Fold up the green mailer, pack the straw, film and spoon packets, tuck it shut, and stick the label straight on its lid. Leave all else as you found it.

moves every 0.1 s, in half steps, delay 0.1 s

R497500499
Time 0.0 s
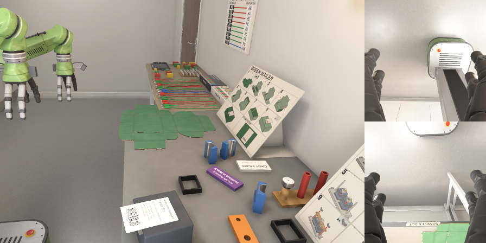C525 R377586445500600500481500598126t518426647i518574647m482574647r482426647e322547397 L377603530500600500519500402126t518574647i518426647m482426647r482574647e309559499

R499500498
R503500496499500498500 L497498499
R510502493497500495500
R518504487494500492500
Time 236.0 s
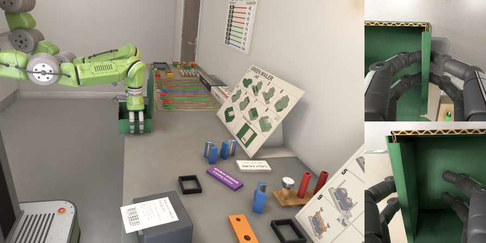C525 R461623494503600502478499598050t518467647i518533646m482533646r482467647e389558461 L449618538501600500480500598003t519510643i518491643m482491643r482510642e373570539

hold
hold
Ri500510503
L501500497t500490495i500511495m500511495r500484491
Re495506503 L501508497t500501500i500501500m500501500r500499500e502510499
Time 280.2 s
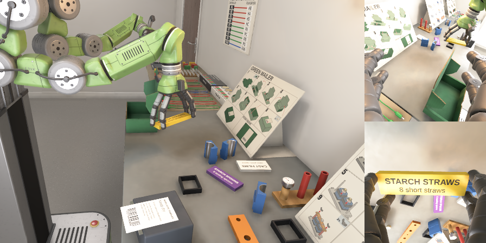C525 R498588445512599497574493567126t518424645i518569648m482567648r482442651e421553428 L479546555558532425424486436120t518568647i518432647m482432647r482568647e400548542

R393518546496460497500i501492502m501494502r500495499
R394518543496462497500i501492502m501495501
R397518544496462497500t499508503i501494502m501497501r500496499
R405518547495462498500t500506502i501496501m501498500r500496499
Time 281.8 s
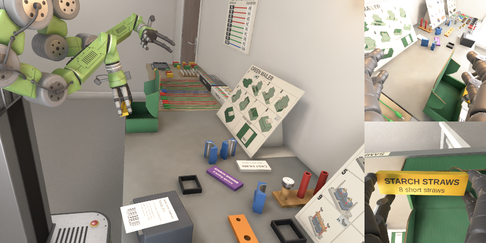C525 R448601504526597503484501599126t518423645i518569648m482567648r482440650e406563436 L479546555558532425425486436120t518568647i518432647m482432647r482568647e400549542

R496498515t500507503i501495501m501498501r500496499
Rt500505502i500497501m501500500r500493498
Rt500503501i500499500m500501500r500492498
Ri500498501r500496499
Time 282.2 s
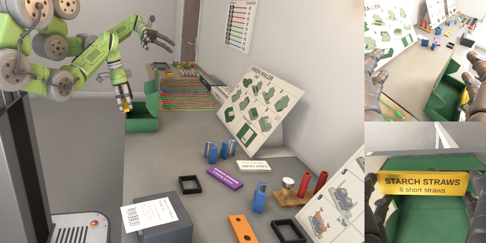C525 R448601509525597504484500599126t519424645i518570647m482569648r482436649e406563437 L479546555558532425425486436120t518568647i518432647m482432647r482568647e399549542

Rt500504501i500496501m500498500r500501500
R500502500t500509504i500491501m500492500r500507500
R501502497t500510505i500490502m500492501r500507501
Rt500509504i500492501m500494501r500504500
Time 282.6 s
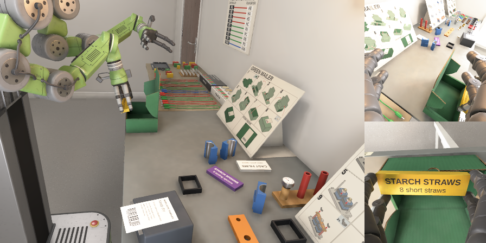C525 R448601509525597504484500599126t519423645i518570647m482568647r482438649e406563437 L479546555558532425424486436120t518568647i518432647m482432647r482568647e400549542

Rt500507503i500494502m500496501r500499500
Ri500494501
R500498500t499506502m500497501r500497499
R521504512497500513500
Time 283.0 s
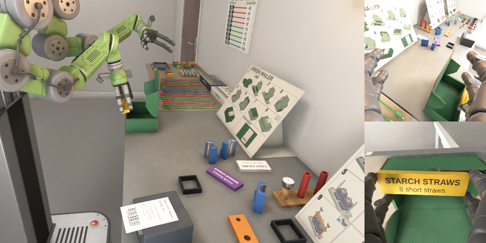C525 R448601509525597505484500599126t519423646i518569646m482568647r482438649e406563437 L479546555558532425424486436120t518568647i518432647m482432647r482568647e400549542

R550510524495500527500i500495502
R567520532495498534500t500506502i500497501m500498500r500497499
R566534530496498533500t500505502m500499500r500496499
R546560520498500523500
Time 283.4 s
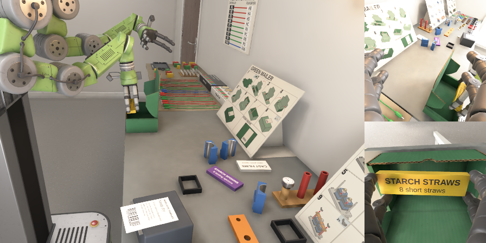C525 R456603513510599501483501599126t518423646i518570646m482568646r482437648e414560447 L479546555558532425425486436120t518568647i518432647m482432647r482568647e400549542

R521582505501500511500t500504502r500499500
R503580496t500504501r500499500
R496558496t500503501i500497501
R496530497t500501500i500499500m500499500
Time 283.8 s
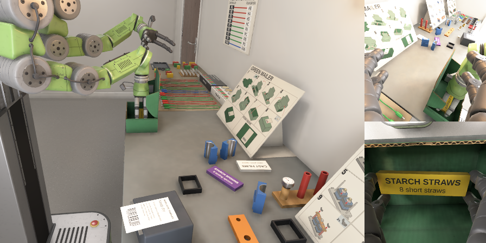C525 R462619516499600500483500599126t518423645i518570646m482569646r482434647e420563452 L479546555558532425425486436120t518568647i518432647m482432647r482568647e399549542

Rt500500501i500501500m500501500
Rt500499500i500501500r500499500
R499500498t500499499i500502500m500502500r500498500
Rt500498498i500502500m500503500r500497500
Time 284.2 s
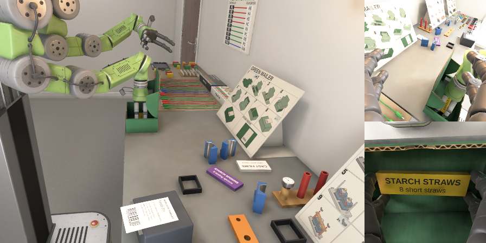C525 R462622516500600500483500599126t518422645i518572645m482570646r482433647e420564451 L479546555558532425425486436120t518568647i518432647m482432647r482568647e400549542

Rt500496498i500505500m500505500r500495500
Rt500496498i500507498m500508498r500491497
Rt500500499i500504498r500492497
Rt500502501
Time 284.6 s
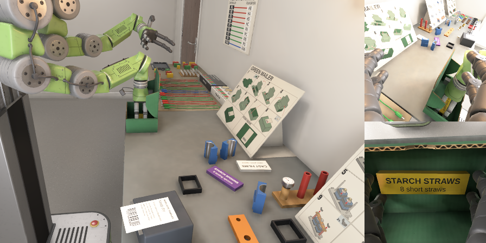C525 R462622516500600500483500599126t518418643i518578644m482577645r482425646e420564451 L479546555558532425424486436120t518568647i518432647m482432647r482568647e399549542

Rt500503501m500501499
hold
hold
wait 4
R496464497
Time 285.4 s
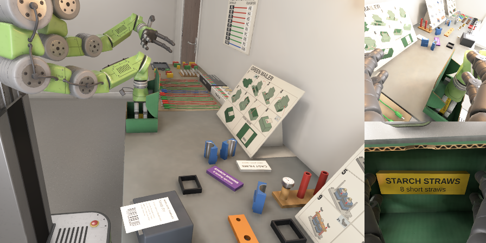C525 R462622516500600500483500599126t518421644i518579643m482579644r482422644e420564451 L479546555558532425424486436120t518568647i518432647m482432647r482568647e399549542

R493428495t500503502i500499501m500498501r500503502
R481406485501500493500t500505503i500494503m500493503r500505502
R468410467502500486500t500505502i500490503m500490503r500506502
R451432442503502474500i500494502m500494502r500506501
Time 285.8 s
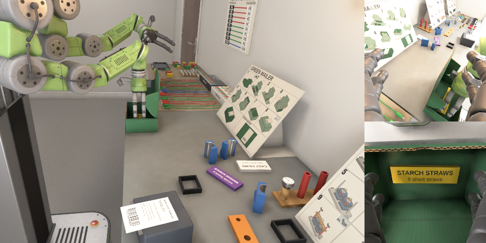C525 R459606513505600501483499599126t518426646i518574646m482573646r482426646e416559447 L479546555558532425424486436120t518568647i518432647m482432647r482568647e399549542

R443458421505504469500i500497501m500496501r500505501
R457476408503516474500t500501500i500498500r500503500
R478482406504530485500t500503500
R501486412502538495500t500503501i500496501m500497501r500503501
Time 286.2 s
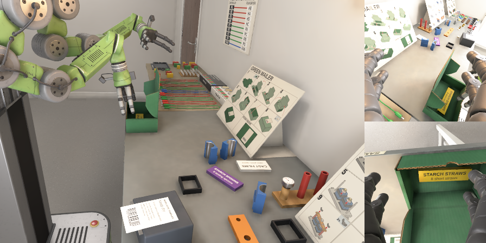C525 R451599496523597504493498600125t518428646i518569647m482570647r482431647e404561428 L478545555558532425424486436120t518568647i518432647m482432647r482568647e400548542

R515490421503540501500t500507502i500490502m500489502r500510502
R517492427503540505500t500501501i500498501m500498501r500502501
R517492427504542507500t500500499i500503499m500503499r500497499
R517490427504542507500
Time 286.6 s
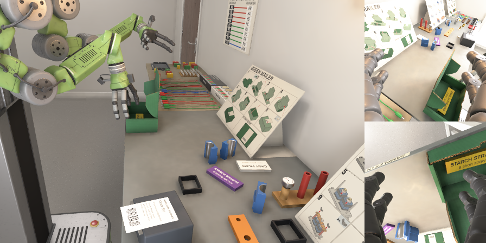C525 R455598481521598500522495597118t518432648i518566648m482566648r482435648e399559420 L479546555558532425424486436120t518568647i518432647m482432647r482568647e400549542

R517490427503542505500
R522490431503540505500
R526490436503540505500
R535490445503540505500r500499500
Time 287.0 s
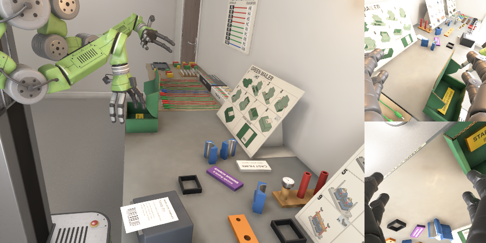C525 R460596467516599498549494587121t518431646i518569647m482569647r482432647e396557418 L479546555558532425424486436120t518568647i518432647m482432647r482568647e400549542

R544490454503540505500
R555488466503540505500
R564488477504540504500
R575488490504540503500
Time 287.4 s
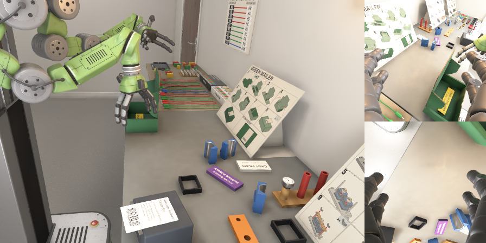C525 R469594460511599497569494572122t518431646i518569647m482569647r482431647e400557421 L479546555558532425425486436120t518568647i518432647m482432647r482568647e400549542

R585488496504540503500
R591486504504540504500
R595486507504540504500
R601486515504538503500
